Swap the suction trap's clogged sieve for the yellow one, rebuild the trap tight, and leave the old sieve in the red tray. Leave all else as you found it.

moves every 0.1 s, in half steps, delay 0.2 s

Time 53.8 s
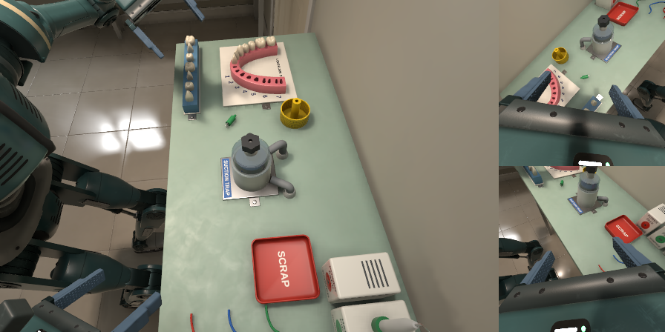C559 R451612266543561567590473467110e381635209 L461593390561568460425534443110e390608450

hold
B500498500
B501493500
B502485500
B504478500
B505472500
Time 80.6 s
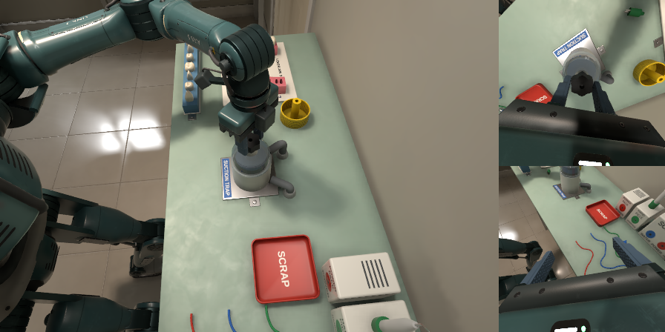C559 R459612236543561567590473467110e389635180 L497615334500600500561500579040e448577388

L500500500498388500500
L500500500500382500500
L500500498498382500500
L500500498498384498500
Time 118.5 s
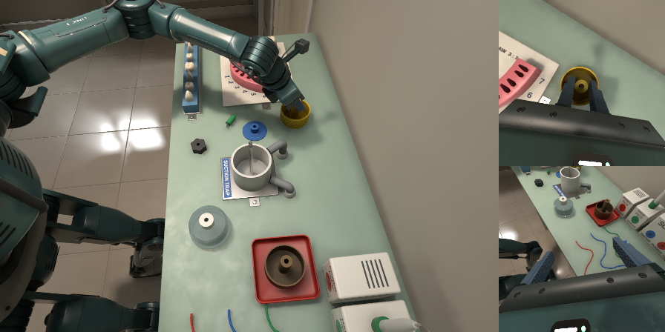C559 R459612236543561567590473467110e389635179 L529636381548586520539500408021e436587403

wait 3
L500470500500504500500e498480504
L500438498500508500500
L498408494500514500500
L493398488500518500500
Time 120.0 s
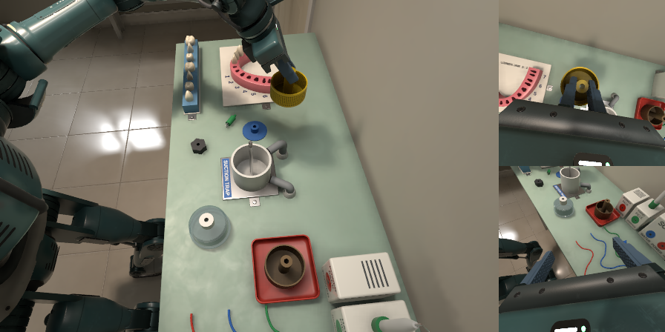C559 R459612236543561567590473467110e389635179 L515596359552586502505499400020e433571405

L436496404498518500500
L439504410498518502500
L456516433500514502500
L474526462500508500500
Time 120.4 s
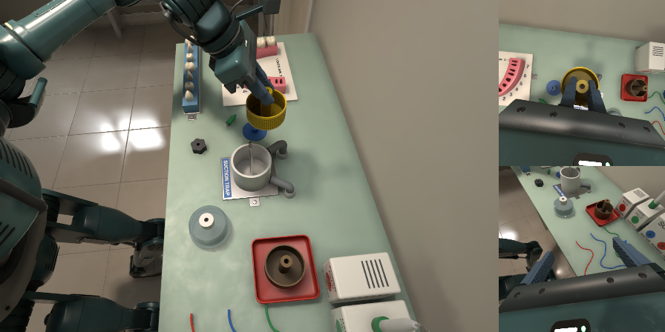C559 R459612236543561567590473467110e389635180 L504594342552585495493499400020e435568403

L491522483
L498508496
hold
hold
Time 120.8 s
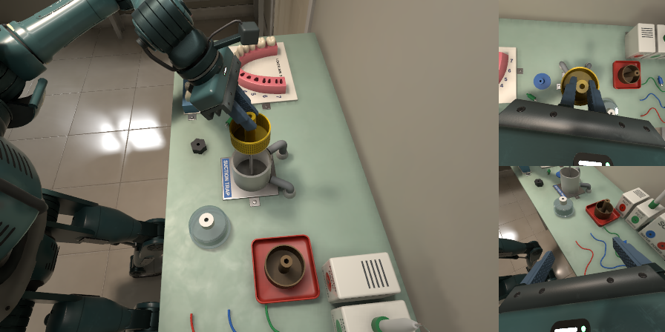C559 R459612236543561567590473467110e389635180 L499598334552585493488499401020e436570402

L500504500
L500508500
L500518500
L500524500
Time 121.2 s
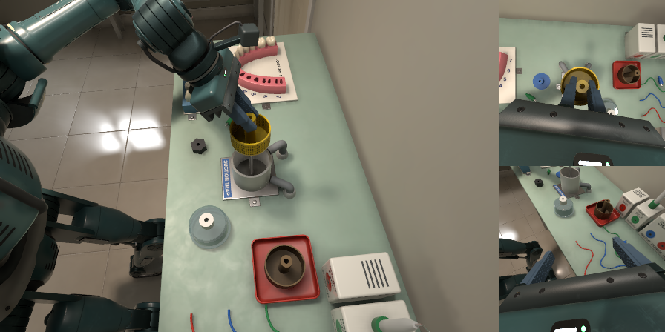C559 R459612236543561567590473467110e389635180 L499599334552585493488499401020e436570402

L500528500
L500526502
hold
L500506500
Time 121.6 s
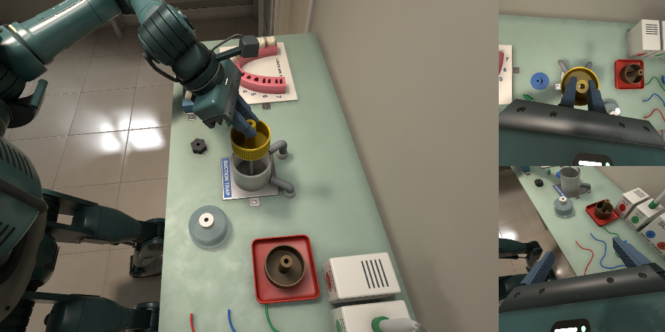C559 R459612236543561567590473467110e389635180 L499604334552585493488499401020e436573403

hold
hold
L500522500
L500544500
L500562500
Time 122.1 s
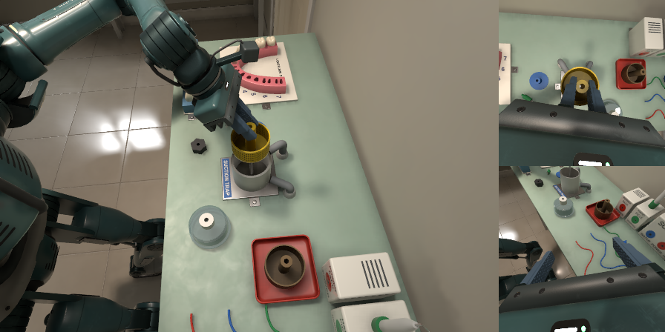C559 R459612236543561567590473467110e389635180 L499606334552585493488499401020e436574403

L500568500e498524504
L498572500
L500568500
L500562500
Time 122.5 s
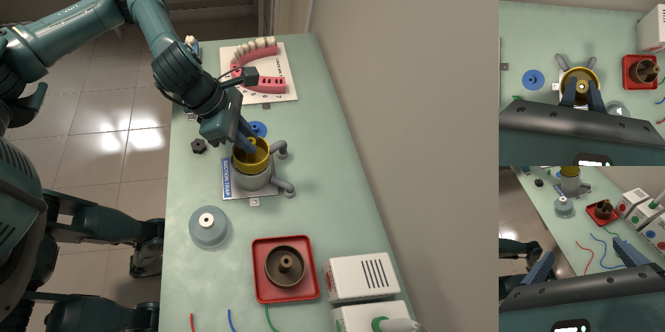C559 R459613236543561567590473467110e389635180 L499620334552585493488499401020e436579404

L500550500
L498536500500502500500
L500522500
L500512500
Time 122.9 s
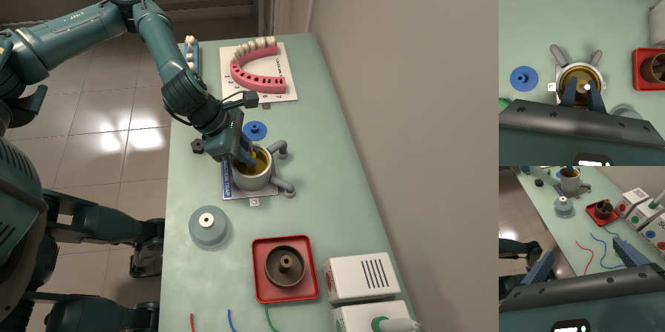C559 R459612236543561567590473467110e389635180 L499631334552585493487499401020e435584404

hold
hold
L500502500500500502515
hold
hold
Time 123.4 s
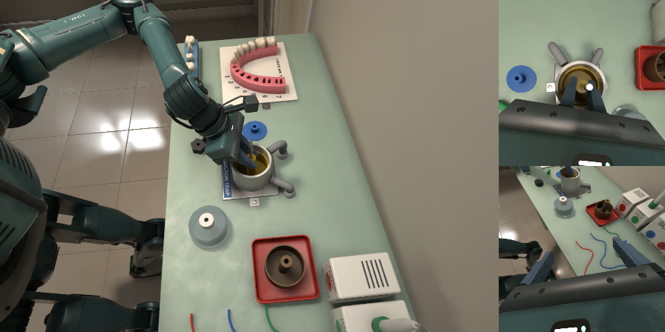C559 R459612236543561567590473467110e389635180 L499632334551585493487499401021e435585404

hold
hold
hold
L500484500
L500458500
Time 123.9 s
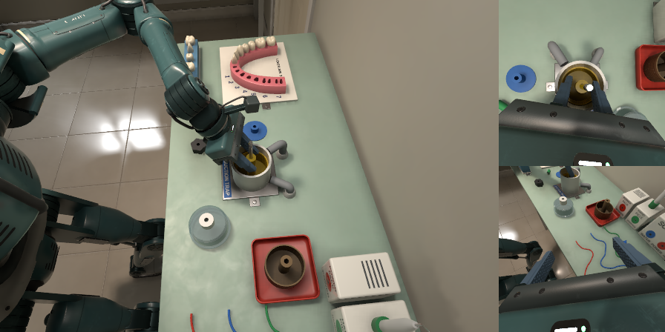C559 R459612236543561567590473467110e389635180 L499633334551586493487499401035e435585404

L500428500
L500406500500498500500e502454498
L501402516500496500509e494448504
L503416544500490500500e481460515
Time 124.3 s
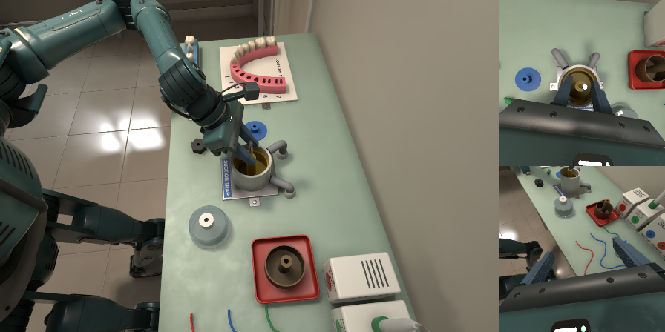C559 R459612236543561567590473467110e388635180 L499619334551586493487499401035e435579404

L507446577500484502500
L510476599500484502500
L508512605502484502500
L508538603502484502500
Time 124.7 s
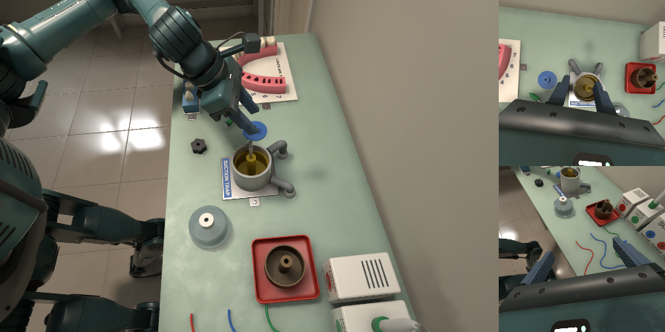C559 R459612236543561567590473467110e389635179 L500607348551586497496499400044e429574409

L507562589502484502500
L504582568500482502500
L501596546500484502500
L502600526500486500500e492526506
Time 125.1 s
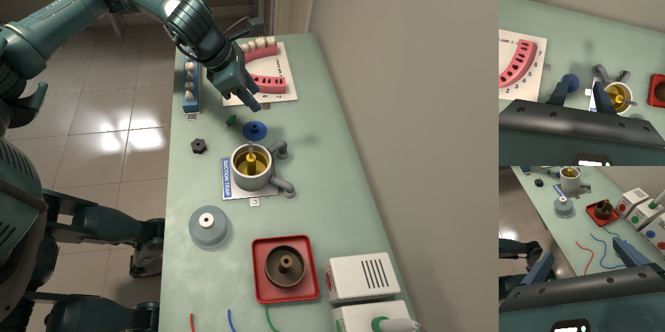C559 R459612236543561567590473467110e389635179 L501618366549587504508499400044e421580416

L501588512502490500500e498526500
Re498498500 L500562504502494500500e502520498
L498536500500496500500
hold
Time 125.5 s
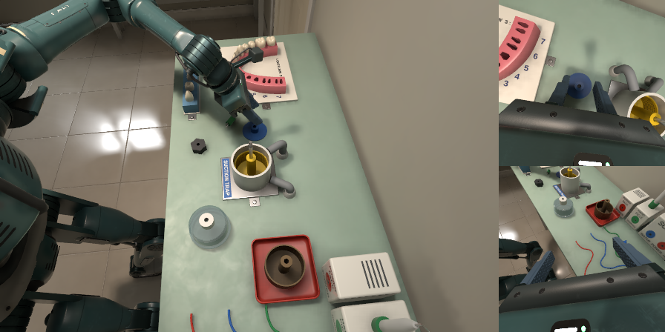C559 R459612236543561567590473467110e388634180 L502636370549587508516500401044e420585416

hold
hold
hold
L500522498500500500494
L500542498
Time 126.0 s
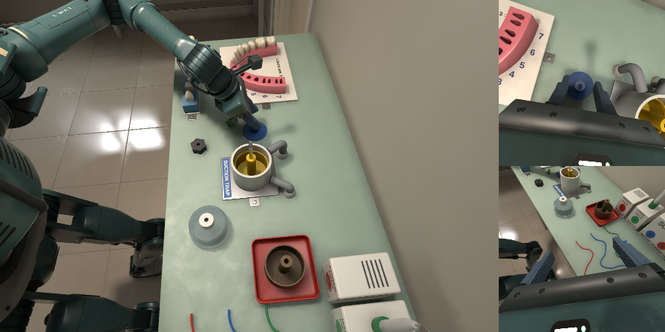C559 R459612236543561567590473467110e389635179 L501638370549587508517500401044e420586416

L500546500
L500534500
L500518500
hold
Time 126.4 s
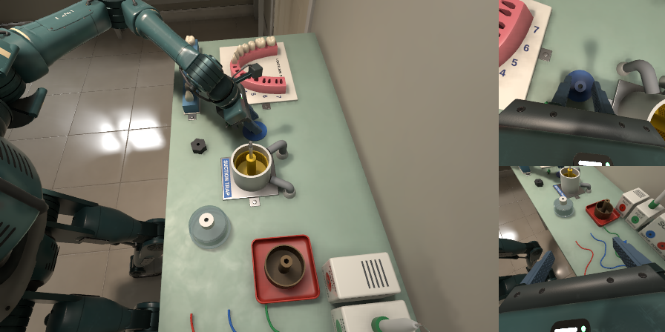C559 R459612236543561567590473467110e389635179 L502646370548587508517500401038e420589416

hold
L500500500500500500462
hold
hold
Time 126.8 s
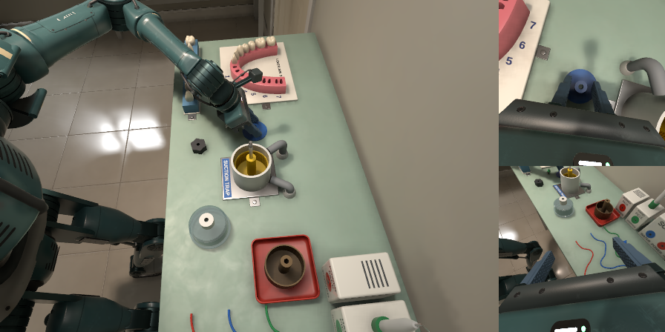C559 R459612236543561567590473467110e389635179 L502647370548587508517500401035e420589416

hold
hold
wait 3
L500472500500502500500
L500442500500506500500
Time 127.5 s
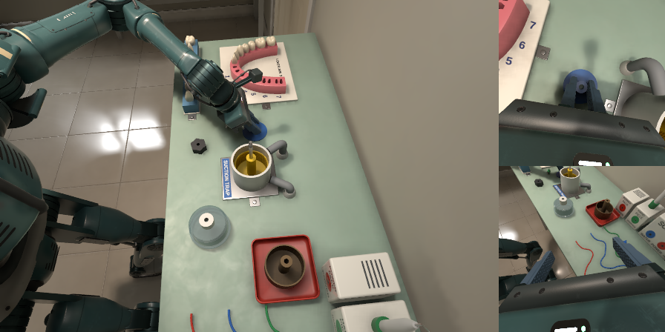C559 R459612236543561567590473467110e389635179 L502647370548587508517500401020e420589416

L500412498500508500500
L498400492500510500500e498460504
L499394482500512500500
L500396472500514500500
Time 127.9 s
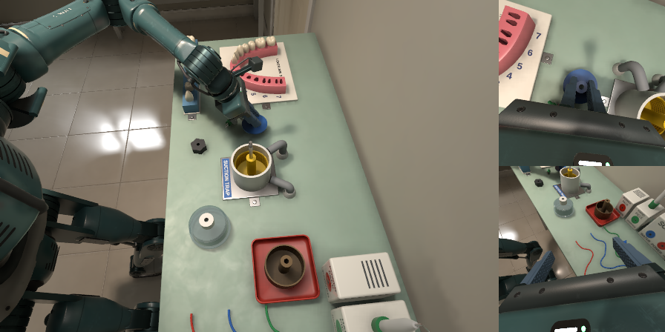C559 R459612236543561567590473467110e389635179 L501634369549587506513500401020e419584417

L499402456500514502500
L498412440498516502500
L495434418498518500500
L494458403500518500500e546472463
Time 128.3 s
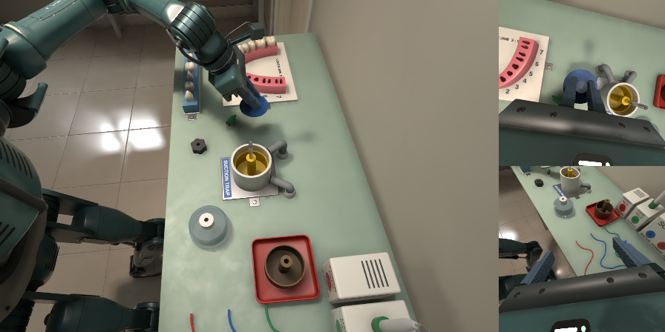C559 R459613236543561567590473467110e388635179 L501612362549587501503500400020e423576414

L494482395500516500500
L494500399500512500500
L495516426498508500500
L497526458498506500500
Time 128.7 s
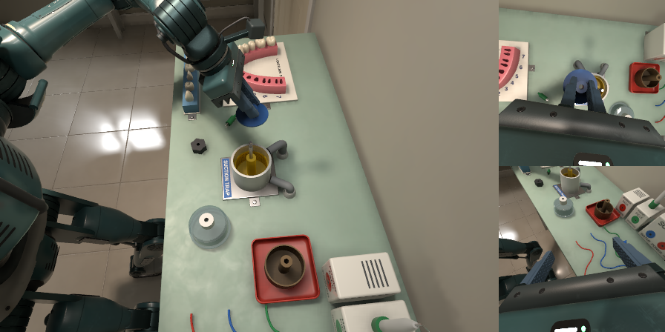C559 R459613236543561567590473467110e389635179 L500605342549587495490500400020e434572405

L499520484
L498508496
hold
L500500500
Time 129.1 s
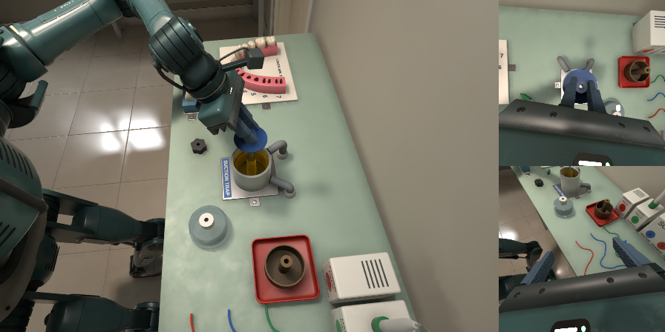C559 R459612236543561567590473467110e389635179 L499609334548587493487499401020e436574403

hold
L500504500
L500510500
L500518500
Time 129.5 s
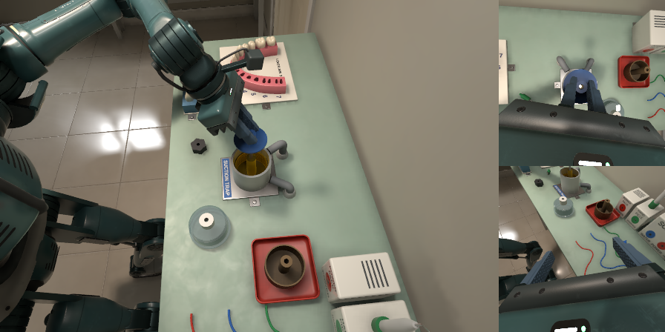C559 R459612236543561567590473467110e389635179 L499609334548587493487499401020e436574403

L500524500
L500528500
L500526500
L500516500
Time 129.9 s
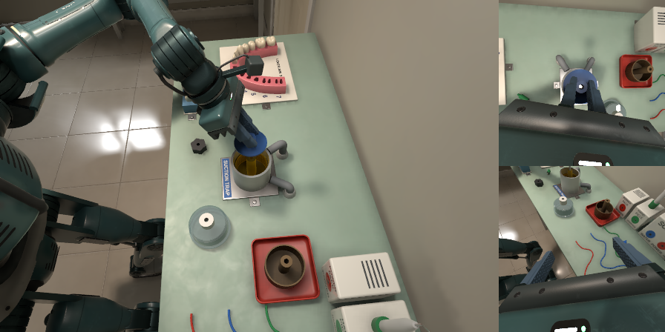C559 R459613236543561567590473467110e389635179 L499613334548587493487499401020e436576403

hold
hold
L500518500
L500536500
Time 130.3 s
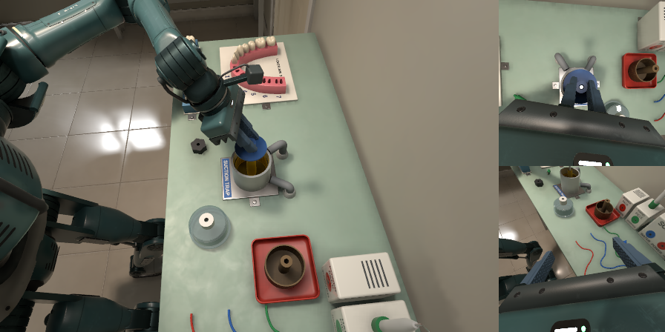C559 R459612236543561567590473467110e389635179 L499616334548587493487499401020e436577403

L500542500
L500536500
L500526500
L498520500
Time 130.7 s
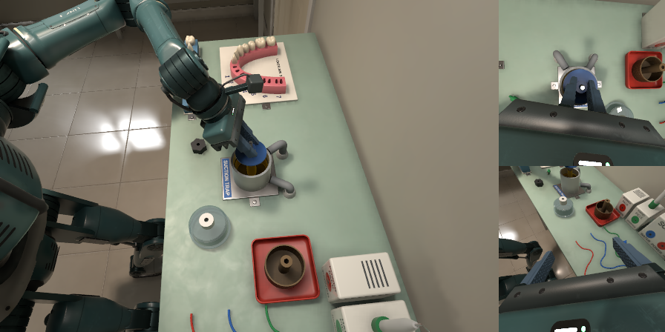C559 R459613236543561567590473467110e389635179 L499622334548587493487499401020e436580403

L500510502
hold
hold
L500502500500500500515
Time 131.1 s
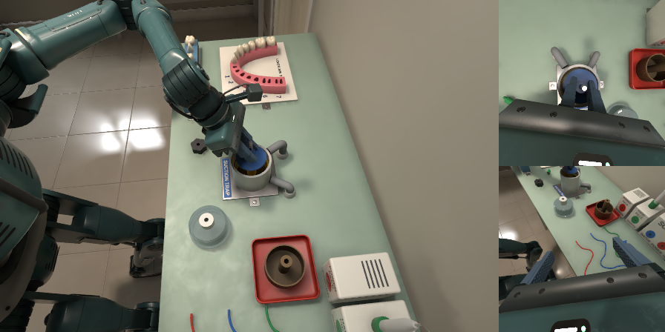C559 R459612236543561567590473467110e389635179 L499625334549587493487499401020e436582404

hold
hold
L500500500
L500486500
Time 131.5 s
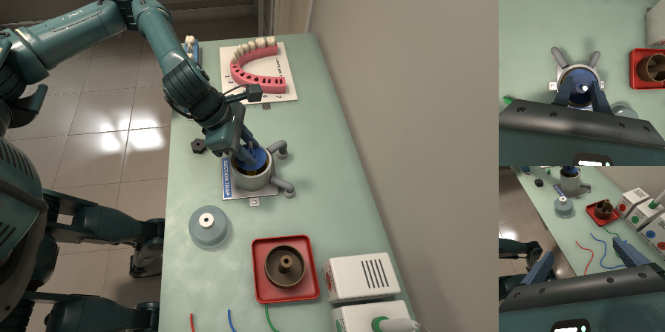C559 R459613236543561567590473467110e389635179 L499626334549587493487499401035e436582404

L500458500e502476496
L498428494502502500500e504460494
L491410483502508500500e504452492
L474422462500512500517
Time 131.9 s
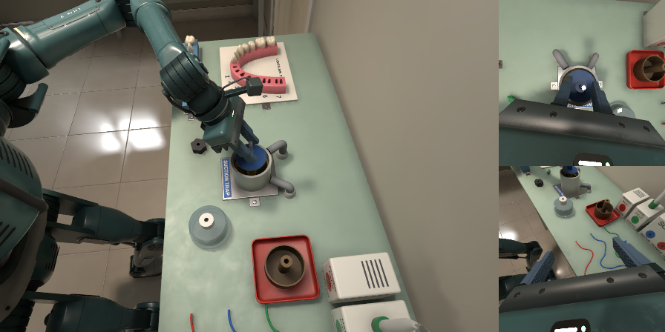C559 R459612236543561567590473467110e388635179 L499618334549587493487499401035e436577403

L454454435500516500500
L439488414500518502500
L436506406502518502500
L439522408500518500500
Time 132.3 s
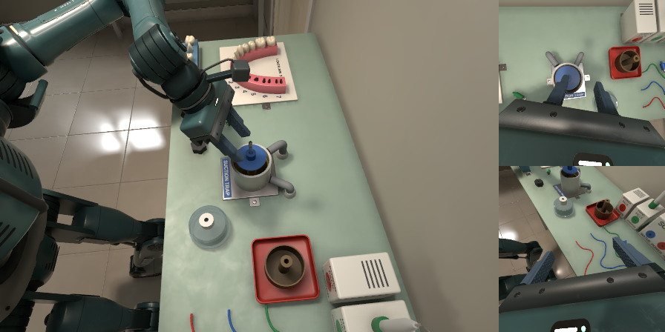C559 R459612236543561567590473467110e389635179 L490607322547587488476500403052e440572398

L441540414500520500500
L450562429500520502500
L463580448500522502500
L476578468500518502500e509534491
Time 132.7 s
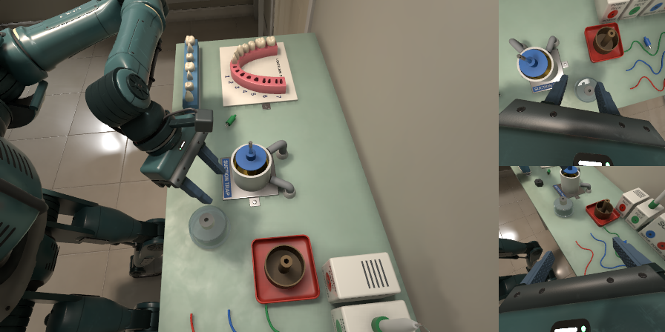C559 R459612236543561567590473467110e389635179 L479615305545588482463500407052e447574389

Re500500502 L489560485500512500500e502526498
L496532494500506500500
L500514500
hold
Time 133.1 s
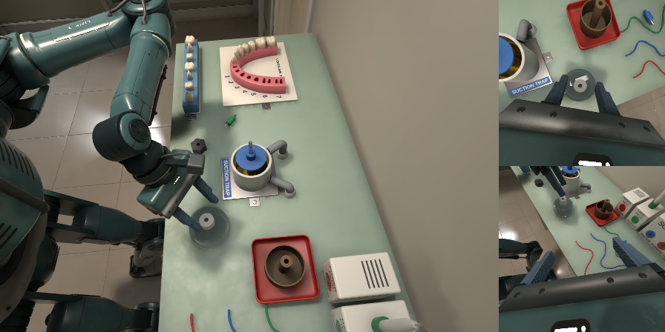C559 R459612236543561567590473467110e389635179 L475628300543588478454500411052e448580387

hold
hold
L500522500500500500494
L498544500
